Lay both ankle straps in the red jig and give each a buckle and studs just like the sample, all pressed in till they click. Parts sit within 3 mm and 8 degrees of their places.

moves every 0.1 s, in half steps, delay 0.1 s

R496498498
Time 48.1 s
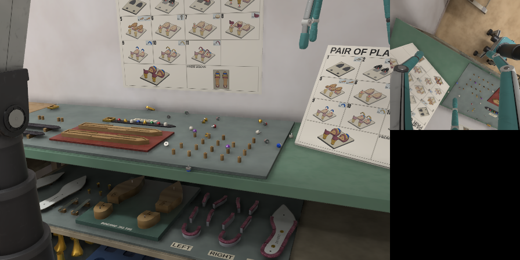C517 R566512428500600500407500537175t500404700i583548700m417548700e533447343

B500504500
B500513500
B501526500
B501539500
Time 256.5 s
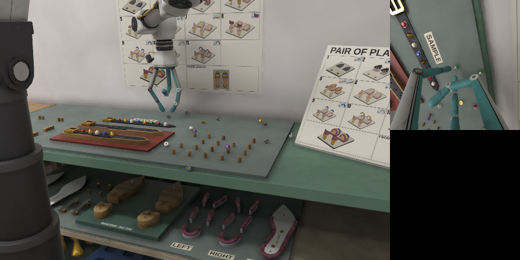C517 R473577565500600500594500535040t500482699i462478623m485509699e492481478

R498530513
R498530508
R497522501500500500500
R498516499
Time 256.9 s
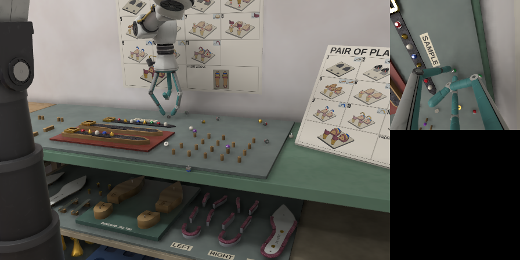C517 R473581567500600500593500536040t500482699i462478623m485509699e487482479

hold
hold
hold
R497498496
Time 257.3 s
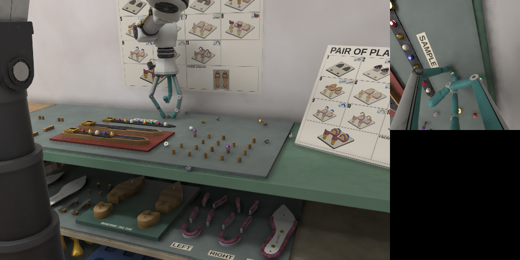C517 R473584567500600500593500536040t500482699i462478623m485509699e484483480

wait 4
R497496496
hold
hold
hold
Rt500502501m502499501
hold
hold
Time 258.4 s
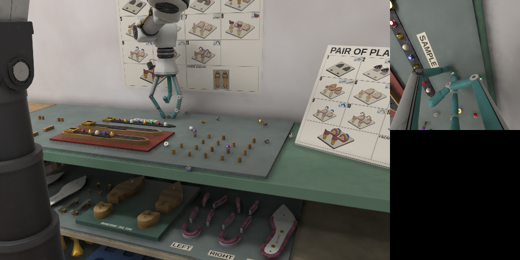C517 R473584567500600500593500536039t500483700i462478623m485509700e484483479

R497498496t500504500m503498500
hold
Rt500504499m503497499
Rt500503499m504497499
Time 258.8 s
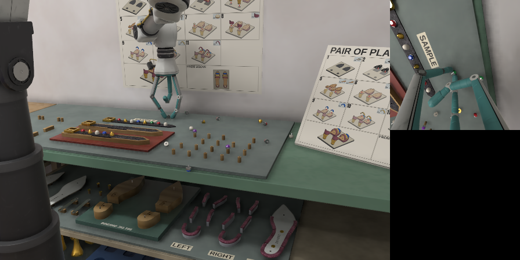C517 R473584567500600500593500536035t500487700i462478623m487508700e485483479

Rt500504499
Rt500505499
Rm504496499
hold
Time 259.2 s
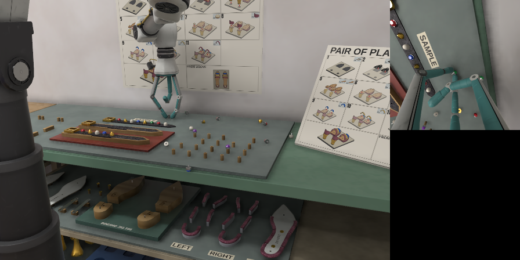C517 R473584567500600500593500536033t500490700i462478623m488508700e485483479

Rt500502499
Rt500501499m504495498
Rt500499499m504495498
R500494496500490500500
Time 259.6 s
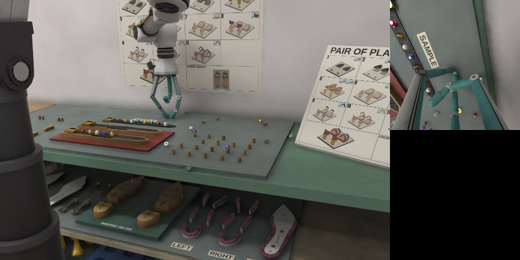C517 R473584567500600500593500536031t500490699i462478623m489506700e485483479

R502486492500472500500t500499501m502500500
R506482487500444500500t500502501m503501501
R512480484498416499500t500502501m503502501e529486494
R515484478498394499500t500502500m503501500e534484494
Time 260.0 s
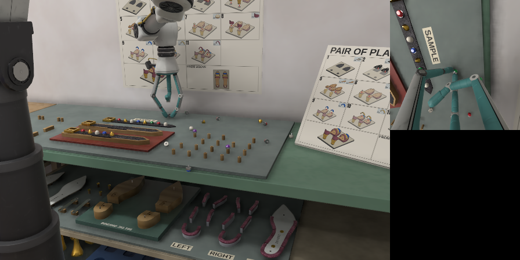C517 R474582566500600500585500552031t500489700i462478623m491506700e487483479

R518486476497382501500m500500499e537482493
R518488473497378501500t500499499m498499499
R520490472496376503500
R520492472496376503500t500499500
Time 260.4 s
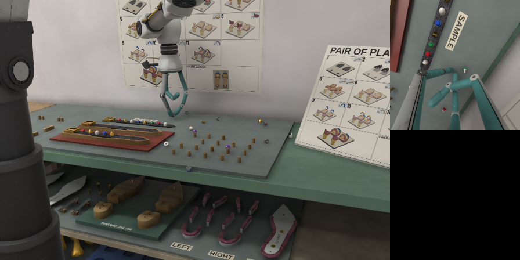C517 R477580563500600499538501593030t500490699i462478623m492506699e494480477

R521494470496376503500
R521494470496376503500e532486489
R521496470496376503500e530486488
R523496471496376503500e529484490
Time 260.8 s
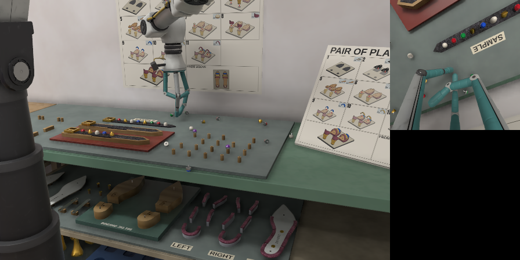C517 R481580558500600497470503595031t500489700i462478623m491506699e500479475

R521498470497376505500e529488490
R523498471497376505500
R523500471497376505500
R523500471496376505500
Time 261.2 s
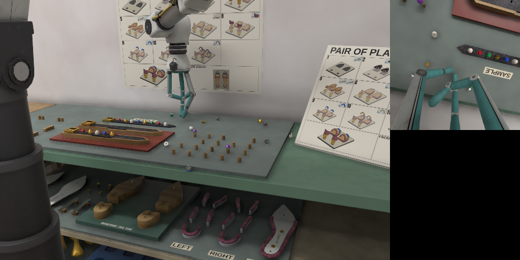C517 R485580554500600496417502555031t500489700i462478623m491506699e506476473

R520502472496376505500
R520502472497376507500e520490490
R519504474497376507500e518490491
R518508476497388507500e515492492
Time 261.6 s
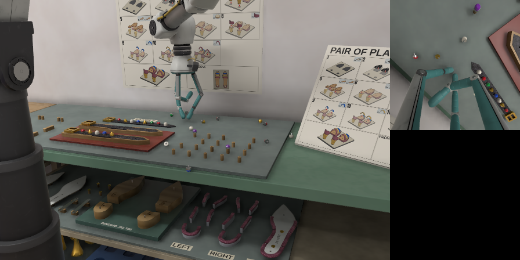C517 R489581549500600494401500490031t500489700i462478623m491506699e510475470

R514512480497410505500
R507512486498438504500
hold
hold
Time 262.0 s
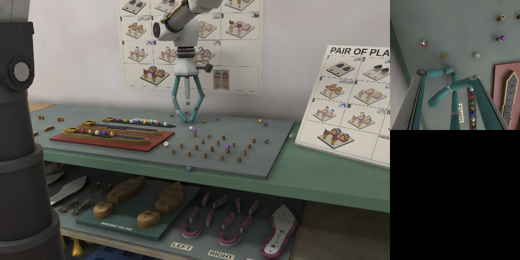C517 R491583547500600493417496445031t500489700i462478623m491506699e513474469

hold
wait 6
Rt500498500m497501500
hold
Rm497501500
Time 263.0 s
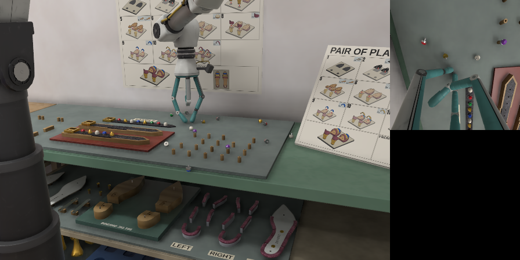C517 R491583546501600493419496442033t500488700i462478623m489506699e513475469

Rt500498499m497502500
Rt500498499m497502500
Rt500497500
Rt500497500
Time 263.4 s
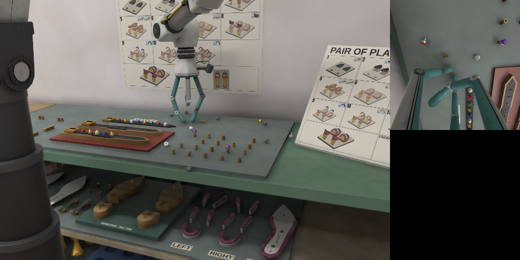C517 R491583546501600493419496442037t500485699i462478623m486508699e513475469

hold
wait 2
R496490505502518501500
R492482512502540501500
R484476523504574502500
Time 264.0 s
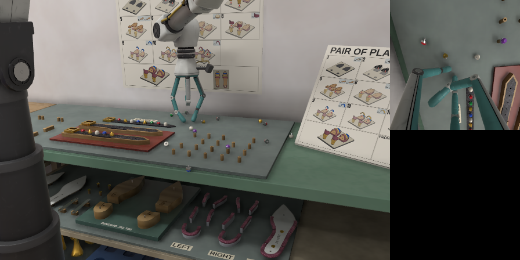C517 R491582547500600493416496446039t500483699i462478623m485508699e513475469

R477476533505598503500
R472478544505616504500e477502515
R470480548504622506500e470504521
R468482551501626507500e462502524
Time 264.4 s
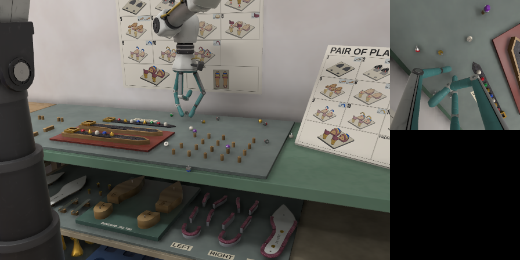C517 R488579552495600497400495495039t500483699i462478623m485508699e511475470

R468484551498626508500e457506524
R468488551497626510500e455508525
R468488551497626512500e454510526
R469492550494624513500e448512524
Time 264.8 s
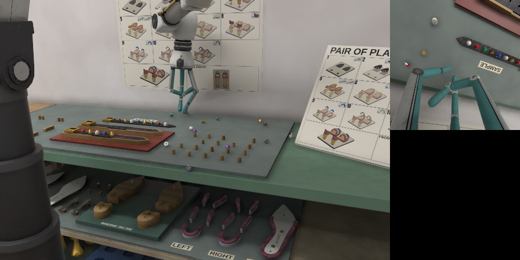C517 R483577561490599501421491560039t500483699i462478623m485508699e505475473

R470494548494618513500e448510524
R475500537494600513500e454510522
R482504527496578509500
R489504514497548505500
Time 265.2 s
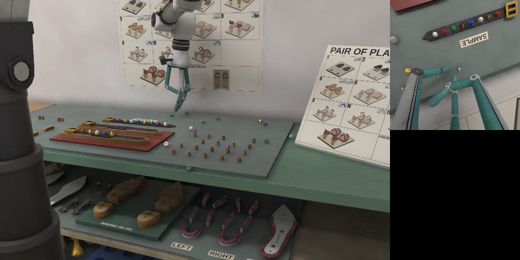C517 R478577569485599505471491595039t500483699i462478623m485508699e498477477

hold
hold
R496498498500502500500
hold
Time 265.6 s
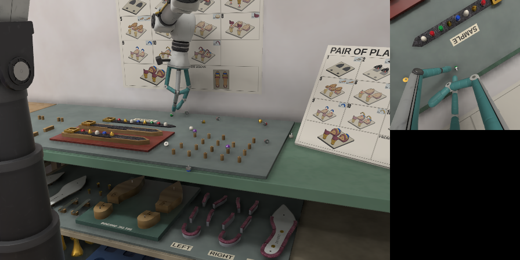C517 R477578571484598507487491599039t500483699i462478623m485508699e495477478

R496496498
hold
hold
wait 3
R495492496505518494500
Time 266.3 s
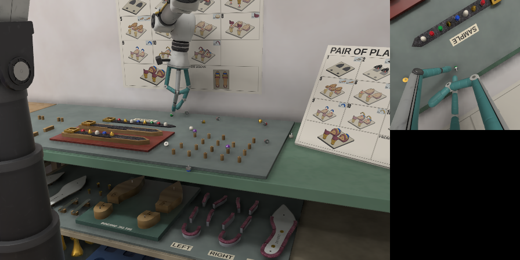C517 R477577571484598506487491599039t500483699i462478623m485508699e495477478

R491488491511540487500
R485490484518564482500e568528451
R480492481527582480500e556558440
R475498479537596483500t500500501e540578437
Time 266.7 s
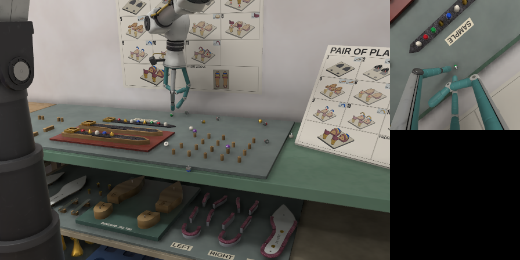C517 R477577570493599515508486599039t500483699i462478623m485508699e502478474

R473498482547604485500
R471502482556608489500
R471506482563606495500
R470510483571604501500
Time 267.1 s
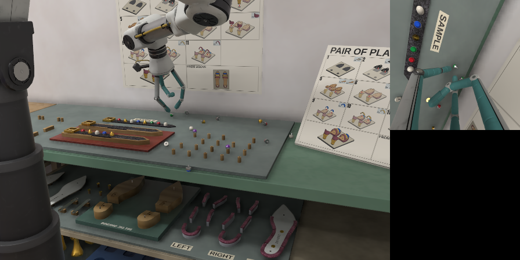C517 R475577568516592536556462574039t500483700i462478623m485508699e507490465

R470512483577598506500e446602447
R473516482583594512500e435600446
R476518482589586514500e425594448
R477520484583572516500e417590446
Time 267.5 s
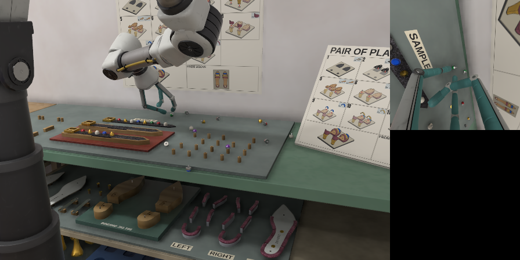C517 R472578567538574555583446515039t500483700i462478623m485508699e499506456

R479520488573556515500e415582446
R486516491550536511500e432560456
R492510494529518505500
hold
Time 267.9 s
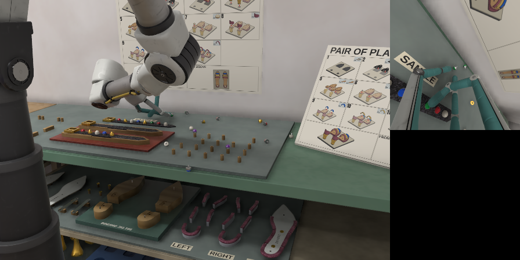C517 R471580566551556566585457471039t500483700i462478623m485508699e487520448

hold
hold
hold
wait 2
R500498500
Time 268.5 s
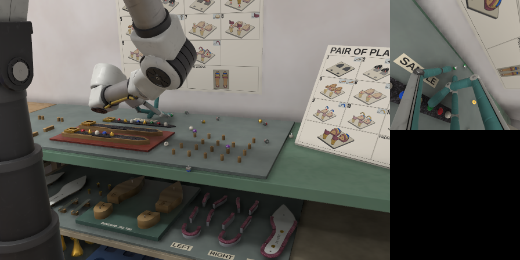C517 R471580566552553567585458468039t500483700i462478623m485508699e485522446

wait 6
R505498507
R511500514e494502499
R516500521502498501500e492504498
R516502521e490506497
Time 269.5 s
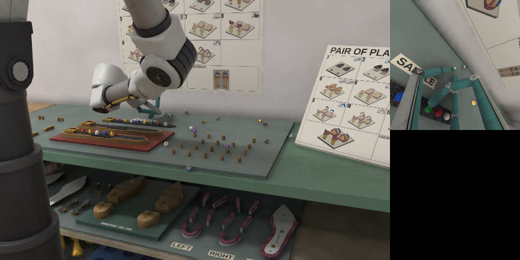C517 R472580567552553567585457468039t500483700i462478623m485508699e485521447

R515506520
R512510517
R509510513
R506508510e488502501
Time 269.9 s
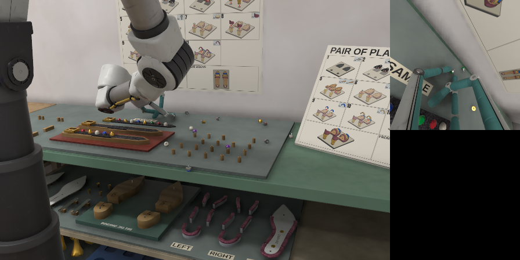C517 R475582571551553567585458468039t500483700i462478623m485508699e483522447

Re490504497
hold
Rt500498500
Rm498500501
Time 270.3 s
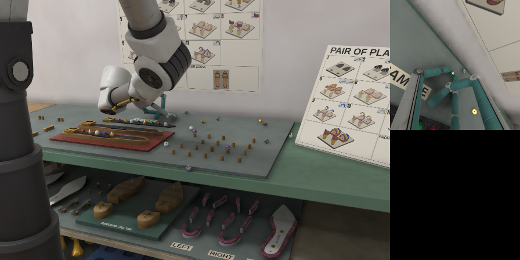C517 R475583572551553568585458469039t500483700i462478623m485509699e481522447

hold
Rt500498500m497500501
Rt500502501m501497501
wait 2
Rt500502501m502496500
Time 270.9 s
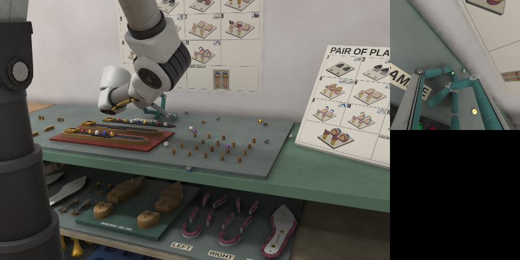C517 R476583572551553568585458469036t500485700i462478623m487508700e481523447

Rt500503500m502495499
Rt500504500m503495499
Rt500504499m503499499
Rt500504498m505498498
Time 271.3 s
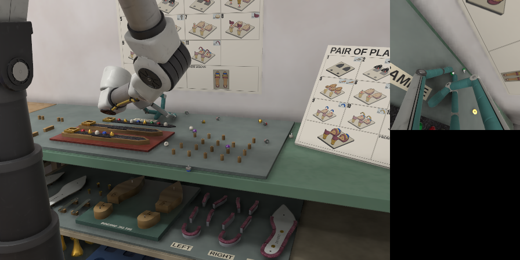C517 R475583572551553568585458469034t500487701i462478623m488506700e481523447

Rm505498498
Rt500504498m504496498
Rt500505499m503494499
hold
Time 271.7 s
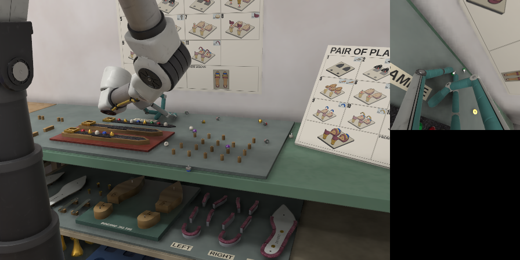C517 R476583572551553568585458469033t500488699i462478623m490508700e481523446

Rm502494499
hold
hold
hold
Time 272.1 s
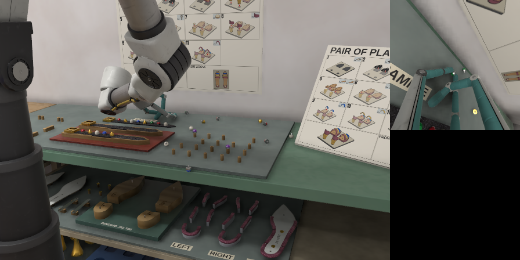C517 R476583572551553568585458469033t500488700i462478623m489508700e481523446

hold
R496496500
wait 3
R497486492498500508500
R494476481494502522500
